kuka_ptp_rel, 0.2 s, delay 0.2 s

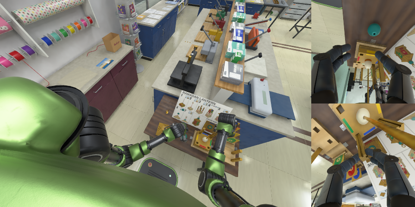R joints 1 8 97 -35 -106 -71, 535 -285 190, 24 4 -97, 42 90 14, 14, tips 0 -13 146, 12 13 148, -12 24 147. L joints -38 -6 101 -16 -53 -121, 427 -75 141, 3 -41 -91, 99 12 -2, 55, tips 0 37 145, 12 -36 147, -12 -36 146. Torso joints 791. Base. Camera 97 29 984, 50 24 -83, 43 -90 0

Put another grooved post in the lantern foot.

R: PTP_REL {A1 0.02, A2 -0.06, A3 -0.41, A4 0.08, A5 0.40, A6 0.26}
R: GRIP(0.5)
L: GRIP(55.4)
